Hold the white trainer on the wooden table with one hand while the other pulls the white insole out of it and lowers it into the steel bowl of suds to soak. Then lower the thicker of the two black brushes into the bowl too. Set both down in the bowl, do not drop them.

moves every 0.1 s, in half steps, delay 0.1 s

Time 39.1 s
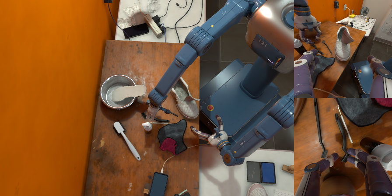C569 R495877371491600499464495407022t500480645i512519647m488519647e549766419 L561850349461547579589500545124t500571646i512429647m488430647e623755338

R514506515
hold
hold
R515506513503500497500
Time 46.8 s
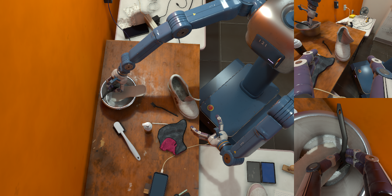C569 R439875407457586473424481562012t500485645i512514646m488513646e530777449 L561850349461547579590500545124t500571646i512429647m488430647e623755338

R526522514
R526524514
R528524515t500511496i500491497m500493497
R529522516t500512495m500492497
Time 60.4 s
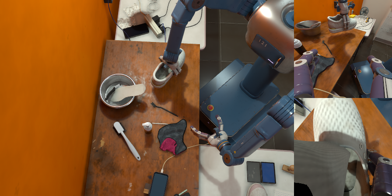C569 R517865437499598522580514442082t500449645i512550647m488546646e540733453 L561850349461547579590500545124t500571646i512429647m488430647e623755338

R474496530506462503500
R472496529506464503500
R472494529506464503500
R472494529506464503500
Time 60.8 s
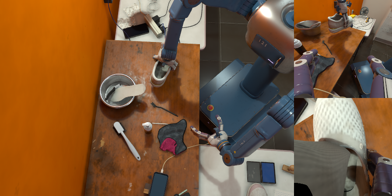C569 R510865441492597524593516468082t500449645i512550647m488546646e538734459 L561850349461547579590500545124t500571646i512429647m488430647e623755338

R471494527507462504500
R471494527507464504500
R469494526510464505500
R468494524510464505500
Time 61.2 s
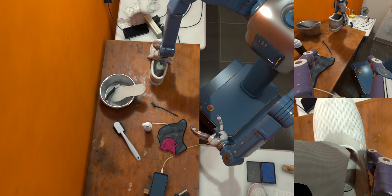C569 R502864446482595525598519497082t500449645i512550647m488546646e536735465 L561850349461547579590500545124t500571646i512429647m488430647e623755338

R468494524508464506500
R467492526510464507500
R467492526511464506500
R467492523511464506500
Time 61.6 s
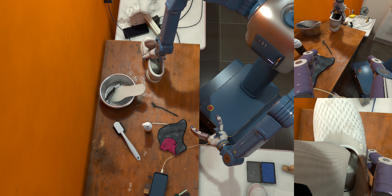C569 R493863449472593525594522526082t500449645i512550647m488546646e535737470 L561850349461547579590500545124t500571646i512429647m488430647e623755338

R464492523512464507500
R464490523514466509500
R464490520514466509500
R464490520514466509500
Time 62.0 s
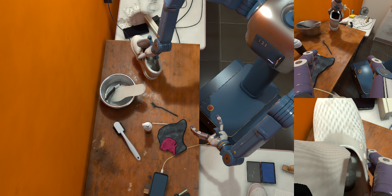C569 R483862452460588524582523553082t500449645i512550647m488546646e533739475 L561850349461547579590500545124t500571646i512429647m488430647e623755338

R464488520514468509500
R464488520515468510500
R465486519517468512500
R465486519518468510500
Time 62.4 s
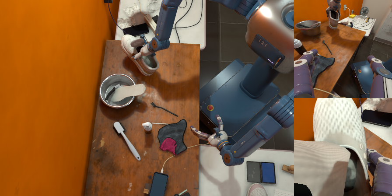C569 R474860455447582522564521574082t500449645i512550647m488546646e532741479 L561850349461547579590500545124t500571646i512429647m488430647e623755338

R464486517518468510500
R464484517519470512500
R464482517521470513500
R466482516521470513500
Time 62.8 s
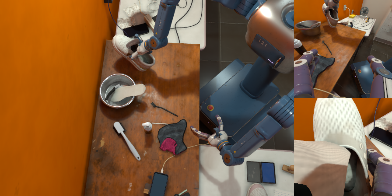C569 R465857457436574519543514589082t500449645i512550647m488546646e532744482 L561850349461547579590500545124t500571646i512429647m488430647e623755338

R467482515521472513500
R467480515521472513500
R467480515522472512500
R467482515524472513500
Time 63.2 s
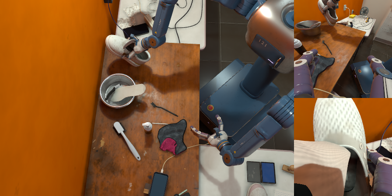C569 R456854458425565515521502598082t500449645i512550647m488546646e531746485 L561850349461547579590500545124t500571646i512429647m488430647e623755338

R467488512519476512500
R467496512515482510500
R466506513510488507500
R469516510506494503500
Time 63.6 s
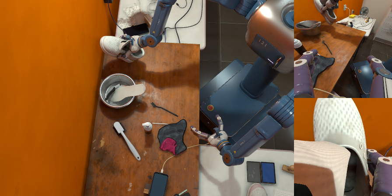C569 R448854459419557511507491599082t500449645i512550647m488546646e530750485 L561850349461547579590500545124t500571646i512429647m488430647e623755338

R476516509
R483512508
R493504510
hold
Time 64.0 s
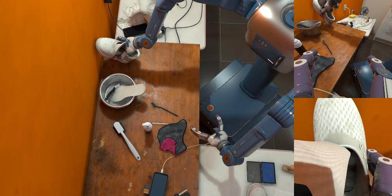C569 R443858460419557511506490599082t500449645i512550647m488546646e528754480 L561850349461547579589500545124t500571646i512429647m488430647e623755338

hold
hold
R504496507
hold
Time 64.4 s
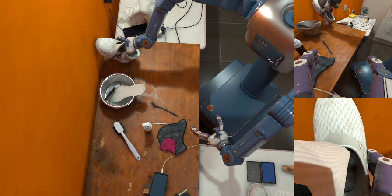C569 R443858460419557510506490599082t500449645i512550647m488546646e528754480 L561850349461547579590500545124t500571646i512429647m488430647e623755338

R503498509
R498500510
R495502513
R495502513
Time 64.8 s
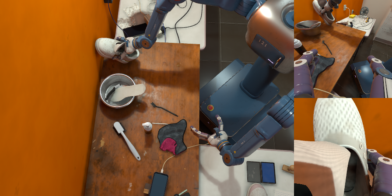C569 R442859460419557510506490599082t500449645i512550647m488546646e528755479 L561850349461547579590500545124t500571646i512429647m488430647e623755338

R498502510
R500500508
hold
hold
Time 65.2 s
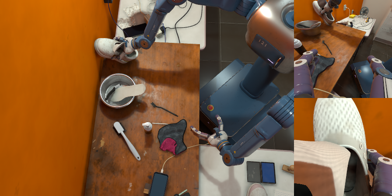C569 R441860461419557510506490599082t500449645i512550647m488546646e528756479 L561850349461547579590500545124t500571646i512429647m488430647e623755338

hold
hold
R504494510
R505494511
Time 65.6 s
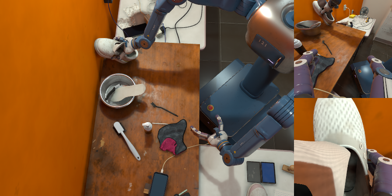C569 R441860461419557510506490599082t500449645i512550647m488546646e528756479 L561850349461547579590500545124t500571646i512429647m488430647e623755338

hold
hold
Rt500526498i500479498
R504494507
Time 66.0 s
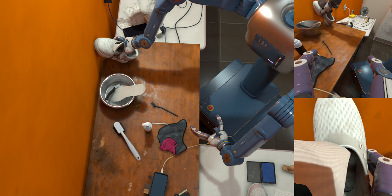C569 R441860461419557510506490599082t500449645i512550647m488546646e528756479 L561850349461547579590500545124t500571646i512429647m488430647e623755338

Rt500514500i500488500m500488500
Rt500501500i500499500m500499500
Rt500498500i500502500m500502500
Rt500496500i500504500m500504500
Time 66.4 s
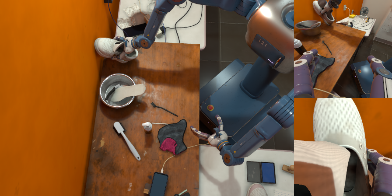C569 R441860461419557510506490599086t500447645i512552647m488548646e528756479 L561850349461547579590500545124t500571646i512429647m488430647e623755338

Rt500492500i500509500m500511500
Rt500488500i500517499m500520499
Rt500487500i500512500m500516500
R503498509t500493500i500506500m500508500
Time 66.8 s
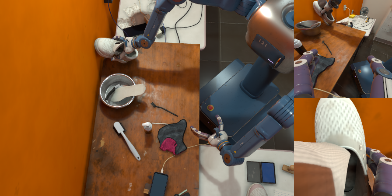C569 R441860461419557510506490599113t500435645i512566646m488564646e528756479 L561850349461547579590500545124t500571646i512429647m488430647e623755338

hold
Rt500501500i500498500
hold
Ri500499500
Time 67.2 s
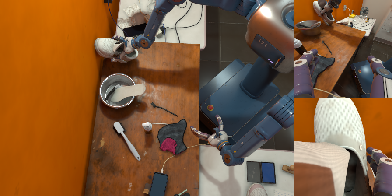C569 R441860461419557510506490599115t500433645i512565647m488566647e528756479 L561850349461547579590500545124t500571646i512429647m488430647e623755338

hold
hold
R512490507t500495500i500505500m500504500
R522484506
